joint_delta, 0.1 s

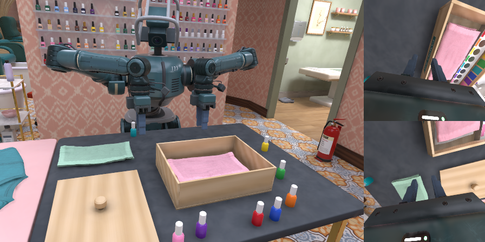R joints 116 40 -105 100 -75 85 -32, 475 -168 127, 10 0 -100, 100 0 10, 36. L joints 115 21 -104 90 -71 84 -24, 481 57 129, 9 0 -100, 100 0 9, 36. Torso joints 253. Base. Camera 1228 -307 457, -87 33 -36, 33 94 6

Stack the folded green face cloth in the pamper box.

R514580497569492514492500 L503458513522507492564500 B500500500
